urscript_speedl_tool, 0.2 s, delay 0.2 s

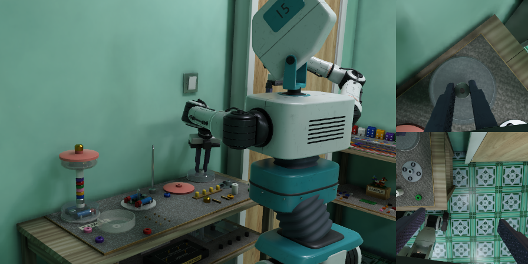R 358 305 1844, 0 100 0, 81 0 59, 128. L 32 568 1854, -7 97 25, 96 0 28, 25. Base. Camera 621, 1 21 98, 100 -3 0

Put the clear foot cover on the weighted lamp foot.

speedl(in_tool([0.000, 0.000, 0.000, 0.00, 0.00, 0.00]), a=5) # right
rq_move(0) # right
speedl(in_tool([-0.001, -0.016, -0.052, 0.00, 0.00, 0.00]), a=5) # left
rq_move(255) # left
set_base([0.000, 0.000, 0.00])
